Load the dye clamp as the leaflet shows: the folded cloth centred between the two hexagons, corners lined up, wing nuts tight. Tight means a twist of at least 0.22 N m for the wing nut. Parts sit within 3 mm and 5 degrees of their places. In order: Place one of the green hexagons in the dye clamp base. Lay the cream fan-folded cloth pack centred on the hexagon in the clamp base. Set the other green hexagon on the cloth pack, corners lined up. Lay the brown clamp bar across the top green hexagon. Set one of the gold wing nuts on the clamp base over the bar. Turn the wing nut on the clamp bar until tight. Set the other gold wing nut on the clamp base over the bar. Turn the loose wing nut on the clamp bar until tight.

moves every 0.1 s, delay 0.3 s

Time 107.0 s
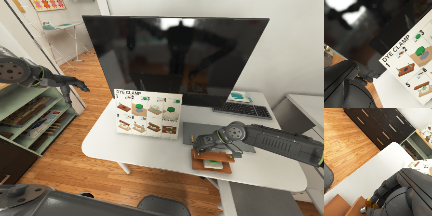C546 R548636305500600501400500503008t513528604i517548605m504549605r490545602l477545592e621565259 L416570332500600500484500401081t513510603i518411604m503410605r489410602l476412586e379521241

hold
hold
R499502500
R498503500t500508498m500498499
R498505500
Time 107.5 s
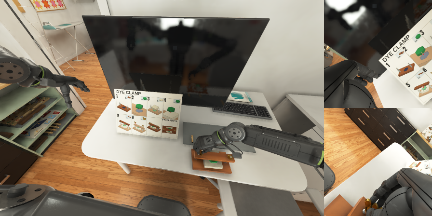C546 R548636304500600500400500502009t513527604i518548606m504549605r490545602l477545592e621565259 L416570331500600500484500401081t513510603i518411604m503410605r489410602l476412586e379521241

R499507499t500509498i499495498
R500509499
R500510499
R500509499
R501508499t499510497i500494498
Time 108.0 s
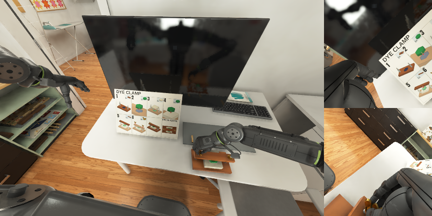C546 R548638304500600500400500502008t513527604i518548606m503549605r490545602l477545592e621566259 L416570331500600500484500401081t513510603i518411604m503410605r489410602l476412586e379521241

Rt499507497i500495498
Rt499508497
Rt499509497
Rt499511497i500495498
Ri500494498
hold
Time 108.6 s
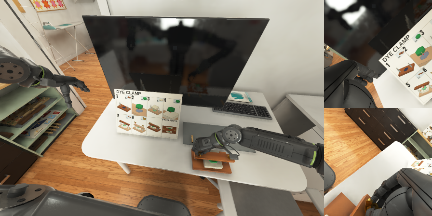C546 R548641305500600500400500502009t514527604i518547605m503548605r490545603l477545592e620567260 L416570332500600500484500401081t513510603i518411604m503410605r489410602l476412586e379521241

R500501499500510499500t499506498i500497499r500499500
R500501499499528497500t500499500i499500500m500499500r500499500
R500500499499545495500i500501500m500501500r500501500l500501500
R500500500498556494500t500499500i500502500m500501500
R499500500497561495500
R499499501497565496500l500501500
R500499502496567497500e493524502
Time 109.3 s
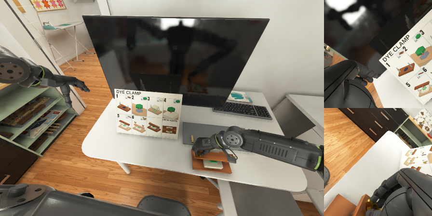C546 R548641305504600499403504525010t513526604i518548605m503549605r489546603l477545592e622566258 L416570332500600500484500401081t513510603i518411604m503410605r489410602l476412586e380521241

R501499503496569497500t500501500
R502499502495568498500t500502500i499501501r501497498
R502499501495566499500e481520523
R501498501495559500500r501496498e479497536
R497490500496531499500i500501500m500498500e486478534
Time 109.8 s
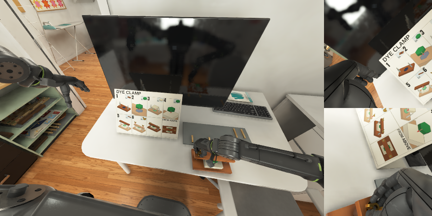C546 R547640305506599487456514589012t513525604i518548605m504550605r489548604l477546592e621573256 L416570332500600500484500401081t513510603i518411604m503410605r489410602l476412586e379521241

R493481499498498499500r501495498e495467523
R492476497500466499500r501494498
R494479494500445499500t502502499
R497486492500433500500t501501500m500501500
R501492492500428500500i500502500m500502500r499507500l500506500e513472487
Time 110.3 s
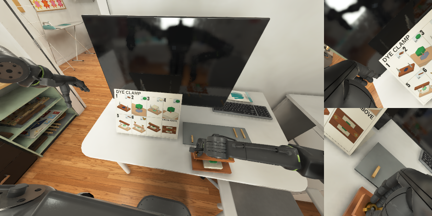C546 R546638305496598480514521597012t512525605i517549605m503550605r490549603l477546592e615572266 L416570331500600500484500401081t513510603i518411604m503410605r489410602l476412586e379521241

R503496493500426501500t499499500m500503500r499508501e507473494
R505498494501426501500r499508501l500506500
R506498496501426502500
R506498497501426502500l500502500
R506498499500426502500
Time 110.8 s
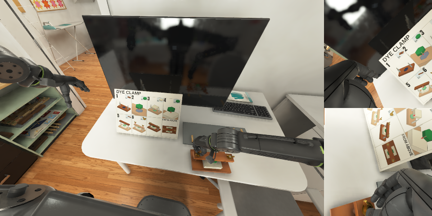C546 R546633302515597483436523573011t514527604i517551605m503551605r490549602l477551592e619561263 L416570332500600500484500401081t513510603i518411604m503410605r489410602l476412586e379521241

R506498499499426502500
R507499500499426501500e483500525
R506499501499425501500e479497529
R506499502499425501500e474495532
R505498503499425501500e471488534
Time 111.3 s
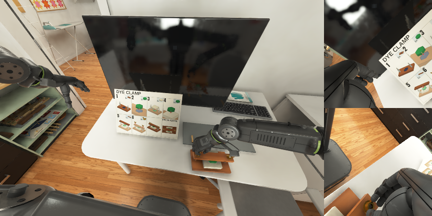C546 R549633302522598504404522484013t513526604i517551605m503552605r489553602l477554592e617556268 L416570332500600500484500401081t513510603i518411604m503410605r489410602l476412586e379521241

R504498504499425500500e466478535
R504499505499428499500e460469536
R503499504499446499500e469472526
R502499502499468499500e479482516
hold
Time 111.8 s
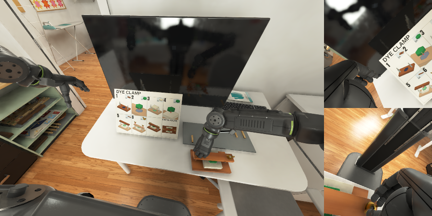C546 R550633304507598520463521409013t513526604i517551605m503552605r489553602l477554592e607553279 L416570331500600500484500401081t513510603i518411604m503410605r489410602l476412586e379521241

R502499499
hold
hold
R500514498500489500500
R499526497501485500500
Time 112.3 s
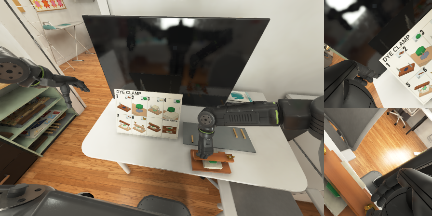C546 R551633305498598520509520403013t513526604i517551605m503552605r489553602l477554592e600546286 L416570331500600500484500401081t513510603i518411604m503410605r489410602l476412586e380521241

R498525495501504500500
R498515494501533500500e507512495
R498506493500557500500e518505486
R497505493500569500500m500505503r500498500l500498500e527512478
R496504495500573500500t501508498i500497499m500504503r500495500l500495500
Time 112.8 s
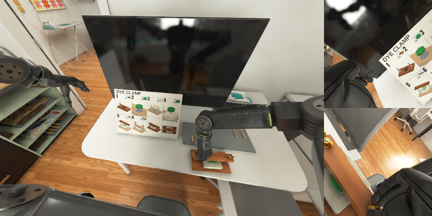C546 R551638304496598520517520404012t513526604i517551605m504550604r489553603l477554592e598550287 L416570331500600500484500401081t513510603i518411604m503410605r489410602l476412586e380521241

R495503496500575500500t502515496i500493498m500503503
R495503498500575500500t502519494i500491497m500501502r500496499
R495503499500575501500i500494498r501496498e525506472 Le499500500
R495503499500575501500t500512496i500498499l500499500e523509471
R495503500500576502500t499507498i500499500m500501503e520512473
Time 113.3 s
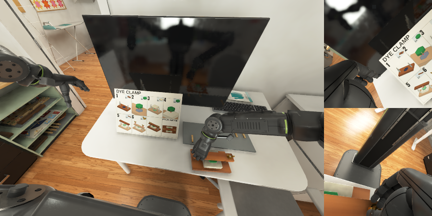C546 R549638302514598517438522424008t513528604i517548604m504548601r489550603l476550592e607552280 L416570332500600500484500401081t513510603i518411604m503410605r489410602l476412586e380521242

R495503501500576502500t499504498i500500501m499502503r500499500e516514477 Le500498500
R495503503500576502500t498502499i500502501r499500500
R496503504500575502500t498500500m500503504
R498503506501576502500t499499500i500503500m500504503
R499503506501576501500t499499500
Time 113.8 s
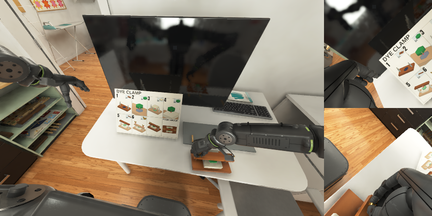C546 R547639302522597497404523514002t514532603i518545604m504548601r490548602l476548592e616555270 L416570332500600500484500401081t513510603i518411604m503410605r489410602l476412586e380522242

R501503507501577501500t500499500i500502501e491528506
R502503507502576501500t500501500e485526514
R503501506502569501500t500504499m500504503r501501500l500501500e483525515
R503492502501532500500i500498499r501499500l501499500
R502484498501489500500t500502500i500499500
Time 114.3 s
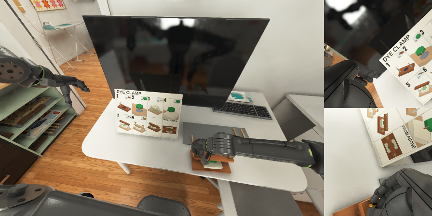C546 R545639303509597479461522589007t513529604i518549604m504547601r489549602l476548592e617566266 L416570332500600500484500401081t513510603i518411604m503410605r489410602l476412586e380522241

R501480494500452500500t500501500m499503503r500499500
R500481492500432501500t500499500i500502500r500503500l500503500e518468482
R501487491500424501500t500496501i500503500m500501501l500506500e514468486
R503492492501421501500m500501500e507469494
R505496494501420502500
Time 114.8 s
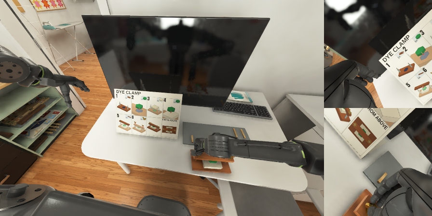C546 R545636304503598479490522597007t513531604i518549605m504551604r490549602l477548592e616568267 L416570331500600500484500401081t513510603i518411604m503410605r489410602l476412586e379521241

R506497496501420502500
R507498498500420502500
R507498499500420502500
R507498500499419502500
R506498501499418502500e479500529
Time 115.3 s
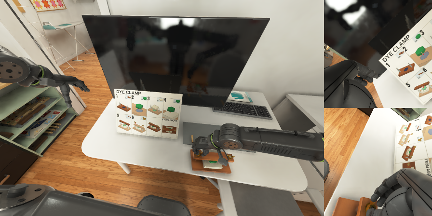C546 R547633301521597491410523537012t513527604i518551605m503552605r490552602l477553592e619556264 L416570332500600500484500401081t513510603i518411604m503410605r489410602l476412586e379521241

R506498501498418502500e474496533 Le500499501
R505498503498418501500e469488537
R504498504499419500500e464477537
R504499505499423500500e462471535
R503499504499444499500e469476526
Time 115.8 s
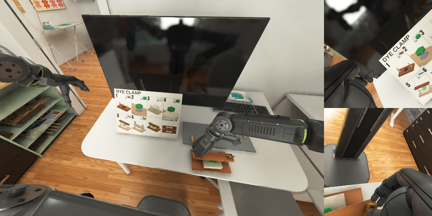C546 R550633302514598516434522428012t513527604i518551605m503552605r490552602l477554592e610554276 L416570331500600500484500401081t513510603i518411604m503410605r489410602l476412586e379521241

R502498502499467499500e481486515
hold
hold
hold
hold
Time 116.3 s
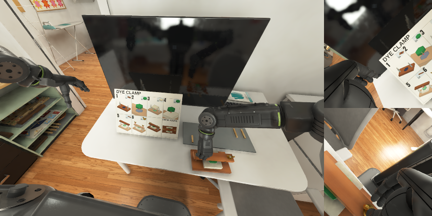C546 R550633304499598521506521402012t513527604i518551605m503552605r490552602l477554592e601547285 L416570331500600500484500401081t513510603i518411604m503410605r489410602l476412586e380521241

R500514499500507500500
R500526498500517500500
R499525496501537500500e507517495
R498516494501555500500e516509487
R497507494501569500500
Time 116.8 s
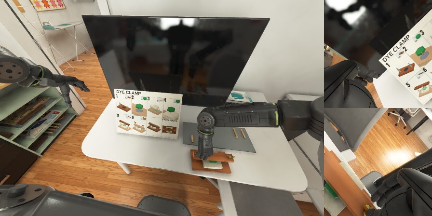C546 R550633304498598521509521403012t513527604i518551605m503552605r490552602l477554592e600548286 L416570331500600500484500401081t513510603i518411604m503410605r489410602l476412586e379521241

R496504495500575501500m500504503e530509473
R495504497500578501500m500506505e529508471
R494504498500579501500e529511469 Le500499501
R494504500500579501500m499508505e524509471
R495504501500579501500t500502499m499509506e523514470
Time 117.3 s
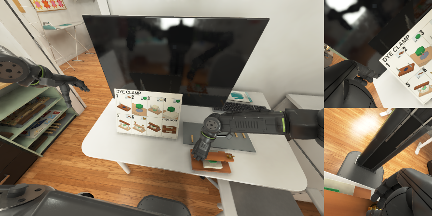C546 R550639302513598518443522421012t512525605i518551605m504547602r490552602l477554592e606551281 L416570332500600500484500401081t513510603i518411604m503410605r489410602l476412586e379521242

R495504503500579501500t501503499m499510506e518516475
R496504504500579502500m499511507
R497504506500579502500m499512507r499499499
R498504507501579502500m498513508
R500504507501580501500t501503500m498514508
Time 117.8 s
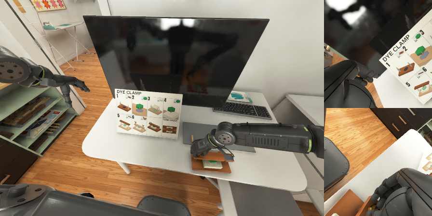C546 R547639302522597495405523523011t512526604i518551605m504548602r490553602l477554592e617557268 L416570332500600500484500401081t513510603i518411604m503410605r489410602l476412586e380521242

R501505508501580501500m498515508e489529508
R503505508501580500500m498516507r501500500e481524519
R504504507502573500500m498517507e479514525
R504495503502535500500t501503499m499518507e490497515
R502486498501490500500m499519507e505480500
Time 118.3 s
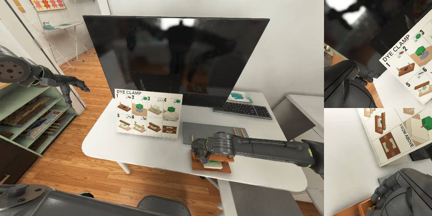C546 R545639303508597479465522591011t512526605i518551605m503548604r489552602l477554592e617566266 L416570332500600500484500401081t513510603i518411604m503410605r489410602l476412586e380521242

R502483494500452500500t501503499m499519506e514471487
R501483492500432500500t500500501m500504500e518465482
R501487491500423500500t500498500m501491496
R502492491501420501500m501488495
R504495493501420502500m501491496
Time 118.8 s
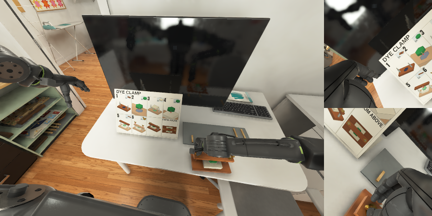C546 R545636304501598478497522598017t513529604i518551605m502564611r490552602l477554592e615564269 L416570332500600500484500401081t513510603i518411604m503410605r489410602l476412586e379521241

R506497495501420502500
R507497498501420502500
R507498499500419502500
R507498500500419502500
R506498500499418502500e482505524
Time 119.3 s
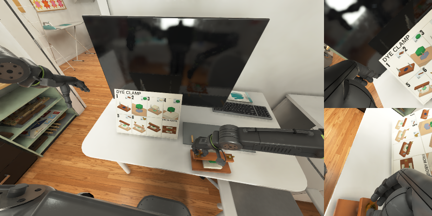C546 R546634301521597489413523543013t513527604i518551605m504553605r490552602l477554592e618552267 L416570332500600500484500401081t513510603i518411604m503410605r489410602l476412586e379521241

R506498501499418502500e478503527
R505498502498418501500e471499532
R504498504498418501500e469494532
R503498505499422500500e464485533
R503498504499443500500e472484524
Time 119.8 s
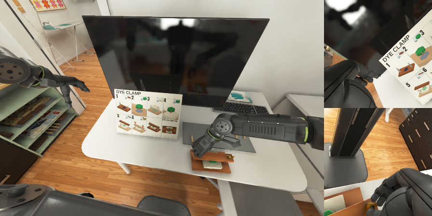C546 R550634302518597514422523441013t513527604i518551605m504552605r490552602l477554592e612552274 L416570331500600500484500401081t513510603i518411604m503410605r489410602l476412586e379521241

hold
hold
R501499499
R501499499500498500500
hold
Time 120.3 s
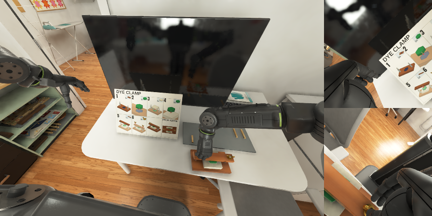C546 R550633304500598521498521402013t513527604i518551605m504552605r490552602l477554592e602548284 L416570331500600500484500401081t513510603i518411604m503410605r489410602l476412586e380521241

hold
R500514499
R500526498500504500500
R499526496500524500500e502516499
R498516494501547500500e515510488
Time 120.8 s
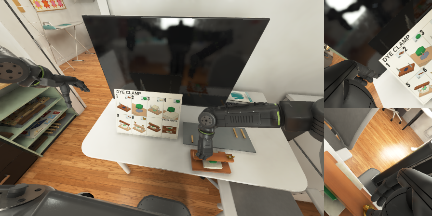C546 R550633304499598521503521402013t513527604i518551605m504552605r490552602l477554592e601547285 L416570331500600500484500401081t513510603i518411604m503410605r489410602l476412586e379521241

R497506493501566500500e522503481
R496502493500575500500e530508473
R495500495500578500500e530507471
R494500497500579501500m499498500e530510468 Le499502501
R493500499500580501500t500502501e526506470
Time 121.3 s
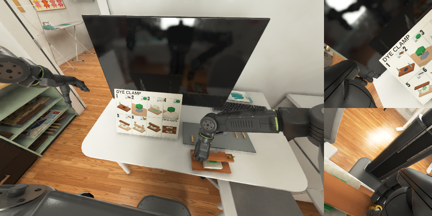C546 R550640302508598520465522409014t513526604i518551605m504553605r490553602l477554592e603552283 L416570331500600500484500401081t513510603i518411604m503410605r489410602l476412586e379521241

R493500500500580502500m499498501e523511470
R493500501500580502500r499498500e519516473
R494500503501580502500
R495500505501580502500t501502499m500498500
R497500506502581501500r500498500
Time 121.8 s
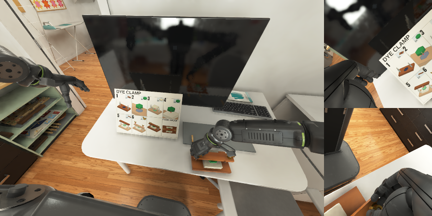C546 R548640301523597502403523488014t512526605i518551605m503553605r490553602l477554592e614554272 L416570332500600500484500401081t513510603i518411604m503410605r489410602l476412586e379522241

R499500507502581501500m501498500
R500500507502581501500t501502499e489528507
R502500507502581501500r501497500e483521517
R503499506502574500500m500497499r501497499e480512524
R502490503502535500500e490496515
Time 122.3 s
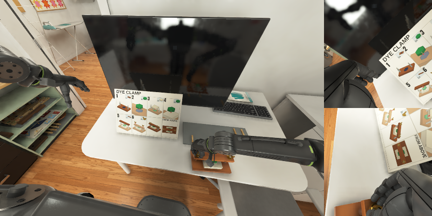C546 R545640302513597481445523580013t512527605i518551605m503553606r489553603l477554592e618565265 L416570332500600500484500401081t513510603i518411604m503410605r489410602l476412586e379522241

R500481498502490500500e504479501
R500478494501453500500m500497499e515468488
R500481491501433500500m500499500
R501488491500424500500t500499500m500501500r500501500
R503493492501420501500r500502500
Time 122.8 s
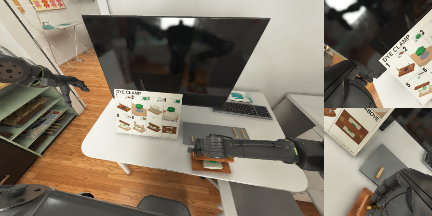C546 R545638304497598478510522597012t513527604i518551605m503551605r490552602l477554592e614567270 L416570331500600500484500401081t513510603i518411604m503410605r489410602l476412586e379522241

R504496494501419501500m500502500
R506497496501420502500
R507497498501420502500
R507498499500420502500
R507498500500419502500e485500521
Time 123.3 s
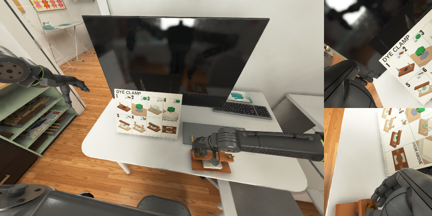C546 R546634301518597485424523561012t513527604i518551605m503551605r490552602l477554592e618555266 L416570332500600500484500401081t513510603i518411604m503410605r489410602l476412586e379522241

R506498500499418502500e481503525
R506498501499418502500e477502528
R505499502499418501500e471499532
R505499504499418500500e469494532
R504499505499422500500e464485533
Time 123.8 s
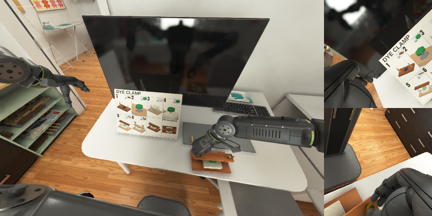C546 R549634301521597509411523460013t513527604i518551605m503552605r490552602l477554592e614552272 L416570331500600500484500401081t513510603i518411604m503410605r489410602l476412586e379522241

R503498504499443500500e472485524
hold
R501499500499486499500
hold
hold
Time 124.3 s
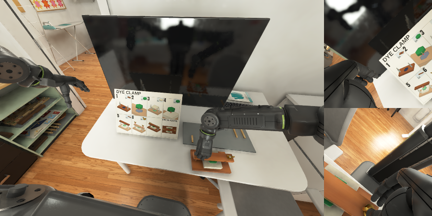C546 R550633303500598522496522402013t513527604i518551605m503552605r490552602l477554592e602548284 L416570331500600500484500401081t513510603i518411604m503410605r489410602l476412586e379522241

hold
R501514500500497500500
R501525499500499500500
R500525497500520500500e502517499
R499515495501546500500e514510489
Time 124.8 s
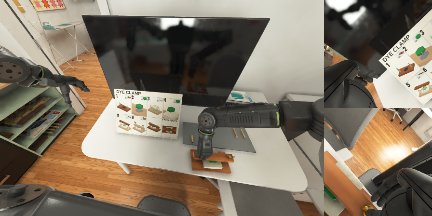C546 R550633304500598521503521402013t513527604i518551605m503552605r490552602l477554592e600548285 L416570331500600500484500401081t513510603i518411604m503410605r489410602l476412586e379522241

R497506493501566500500e522504481
R496502493501575500500e530506474
R495500495500579501500t500501500m500499500e531507469
R494500496500581501500e530507468 Le499502501
R493500498500581502500t500502500m500498500r499499500e527508468
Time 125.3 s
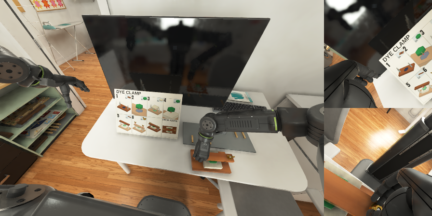C546 R550640303508598520469522408014t513526604i518551605m503553605r490553602l477554592e603552283 L416570331500600500484500401081t513510603i518411604m503410605r489410602l476412586e379522241

R493500500500581502500r499498500e521507473
R493500502500581502500e520516472
R494500503501581502500t501502500m500497500
R495500504501582502500r500497500
R496500506502582501500
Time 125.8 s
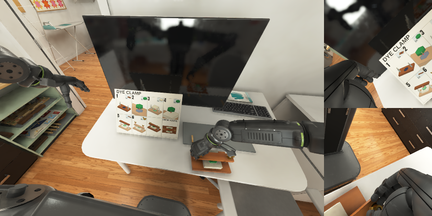C546 R548640301523597503404523485014t512526604i518551605m503553605r489554602l477554592e614554273 L416570332500600500484500401081t513510603i518411604m503410605r489410602l476412586e379522241

R498500507502582501500m500497500
R500500508502582501500e490529506
R502500508503583501500r501498499e484523516
R503498507503575500500m500496500e479511525
R502490502502536500500t500501500e490494516
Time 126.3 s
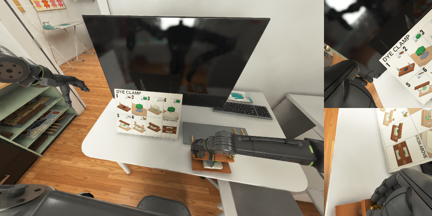C546 R545640302514597481444524579013t513527605i518551605m503553605r489553603l477554592e618565265 L416570331500600500484500401081t513510603i518411604m503410605r489410602l476412586e379522241

R500481498502491500500e503479502
R500478494501453500500e516469487
R500481491500433500500m500499499e517464484
R501487491500424500500m500502499r500501500 Le501497501
R503492492500420501500t500499500
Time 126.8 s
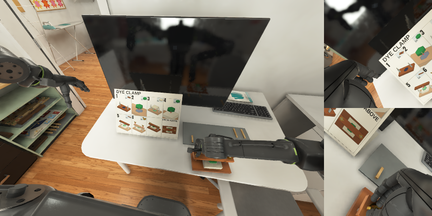C546 R544637304499598478504522598011t513527605i518551605m503550606r490551602l477554592e615565269 L416570331500600500484500401081t513510603i518411604m503410605r489410602l476412586e379522241

R505496494501419501500m500502500
R506497496501419502500
R507498498501420502500
R507498499500420502500
R506498500500419502500
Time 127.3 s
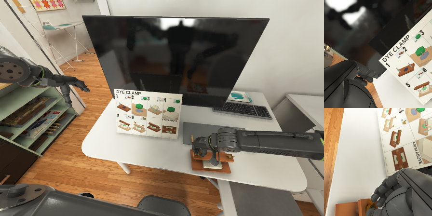C546 R546634301518597485424524561012t513527605i518551605m503551605r490552602l477554592e618554267 L416570332500600500484500401081t513510603i518411604m503410605r489410602l476412586e379521241

R506498500499419502500
R506498501498418502500e479507526
R506499502498418501500e473500530
R505499504499418501500e470495531
R503499505499422500500e465486532
